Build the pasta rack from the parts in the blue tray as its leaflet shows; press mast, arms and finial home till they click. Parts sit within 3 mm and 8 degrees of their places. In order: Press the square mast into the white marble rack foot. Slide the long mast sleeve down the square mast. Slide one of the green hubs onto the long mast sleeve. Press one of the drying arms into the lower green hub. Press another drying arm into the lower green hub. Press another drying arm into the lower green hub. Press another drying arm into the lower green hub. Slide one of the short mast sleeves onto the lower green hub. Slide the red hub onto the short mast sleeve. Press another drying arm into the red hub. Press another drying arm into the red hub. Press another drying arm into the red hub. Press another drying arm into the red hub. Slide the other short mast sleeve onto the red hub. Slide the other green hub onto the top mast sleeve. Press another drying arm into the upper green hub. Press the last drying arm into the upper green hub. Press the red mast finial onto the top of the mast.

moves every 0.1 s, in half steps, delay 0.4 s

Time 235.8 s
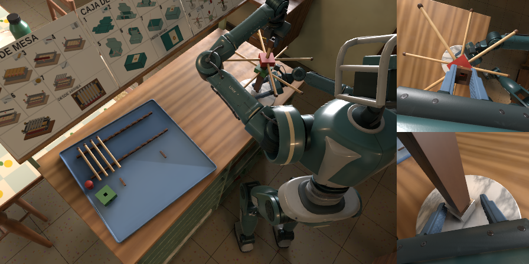C557 R585765485415553494493500600067e691728446 L586691486522594526576500435025e522670429

hold
hold
hold
L499516504
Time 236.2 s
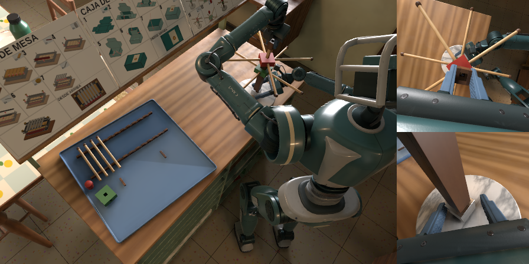C557 R585765485415553494493500600067e691728446 L586693486522594526576500435025e522671429

L499530504
L497546505
L497554505498500498500
L499548504
L499534504
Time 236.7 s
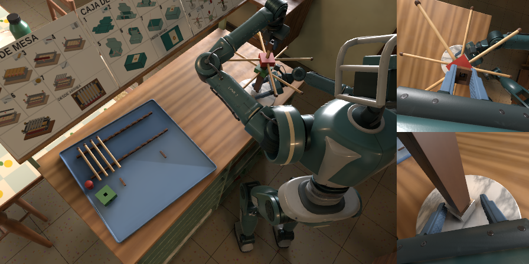C557 R585765485415553494493500600067e691728446 L586694486522594526576500435025e521672429

L499522504
L497518505
hold
hold
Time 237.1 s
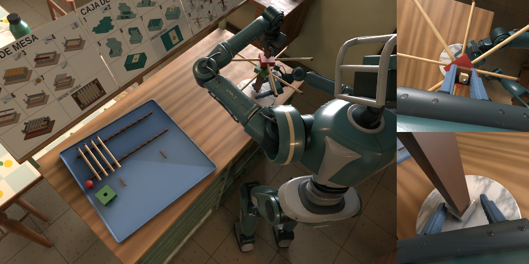C557 R584765485415553494493500600067e691728446 L586703486522594526576500435025e520676428

hold
L499506506498500500513
L499504506
hold
L499502504500500500500
